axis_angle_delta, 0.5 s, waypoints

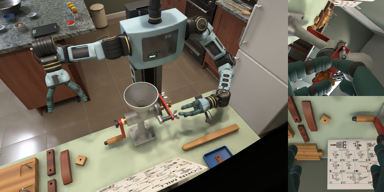R 300 -489 292, 50 0 -87, 0 100 0, 112, tips 19 -66 131, 19 66 131, -19 66 131, -19 -66 131. L 444 -47 157, -1 -100 0, 54 0 84, 0, tips 1 0 132, 19 -13 106, -19 -13 106, -19 13 106. Base. Camera 835 -348 832, -62 21 -76, 37 93 -5

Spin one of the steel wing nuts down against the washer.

right position: -0.1 0.0 0.0; rotation: 0.89 0.45 -0.03 0.3; thumb: 0.0 0.0 0.0; index: 0.0 0.0 0.0; middle: 0.0 0.0 0.0; ring: 0.0 0.0 0.0
left position: 0.2 -2.1 -0.4; rotation: 0.05 1.00 0.00 7.0; thumb: 0.0 -0.1 -0.1; index: 0.0 0.0 0.0; middle: 0.0 0.0 0.1; ring: 0.0 0.1 0.1
base: -0.1 0.0 0.0
